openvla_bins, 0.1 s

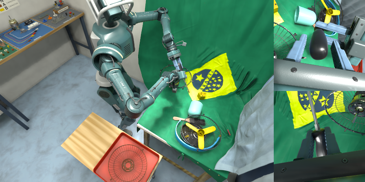R 315 -96 1108, 64 -7 76, -74 23 64, 22. L 288 -157 1102, 38 92 10, -57 32 -76, 50. Base. Camera 1820, -4 -62 -78

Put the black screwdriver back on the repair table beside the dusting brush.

128 128 128 128 128 128 0 124 119 127 128 128 128 117 128 128 128
